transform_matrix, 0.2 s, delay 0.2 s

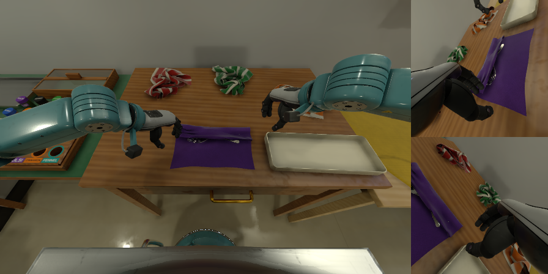R 467 -196 949, 0 0 -100, 97 22 0, 40, tips 15 20 124, 21 74 125, 4 74 125. L 429 114 903, 1 0 -100, -75 67 -1, 40, tips 15 -19 124, 21 -74 125, 4 -74 125. Base. Head 0 55. Camera 164 0 1292, 57 0 -82, 0 -100 0
right matrix: -0.224 0.974 0.004 0.467 0.974 0.224 0.000 -0.196 0.000 0.004 -1.000 0.949; gripper: 0.040; thumb: 0.015 0.020 0.124; index: 0.021 0.074 0.125; middle: 0.004 0.074 0.125
left matrix: -0.665 -0.747 0.006 0.429 -0.747 0.665 -0.002 0.114 -0.002 -0.006 -1.000 0.903; gripper: 0.040; thumb: 0.015 -0.019 0.124; index: 0.021 -0.074 0.125; middle: 0.004 -0.074 0.125
base: 0.000 0.000 0.000
head: 0.001 0.959

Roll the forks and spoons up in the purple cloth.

right matrix: -0.318 0.948 0.003 0.463 0.948 0.318 0.002 -0.200 0.001 0.004 -1.000 0.955; gripper: 0.039; thumb: 0.015 0.019 0.124
left matrix: -0.839 -0.544 0.000 0.414 -0.544 0.839 -0.003 0.111 0.001 -0.003 -1.000 0.898; middle: 0.004 -0.075 0.125
